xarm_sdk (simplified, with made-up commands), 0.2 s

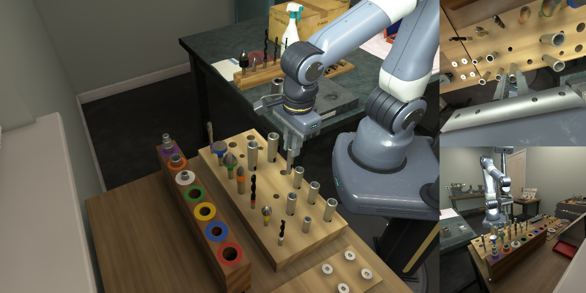R 327 161 994, 0 1 -100, 59 -81 0, 17. Base. Camera 387 722 1506, 15 -73 -67, -99 -15 -6
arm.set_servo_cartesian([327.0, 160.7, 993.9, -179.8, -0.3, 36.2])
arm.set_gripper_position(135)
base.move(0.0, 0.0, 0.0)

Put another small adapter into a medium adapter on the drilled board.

arm.set_servo_cartesian([305.3, 145.2, 1004.6, -180.4, -0.3, 35.7])
arm.set_gripper_position(66)
base.move(0.1, 0.2, 0.0)
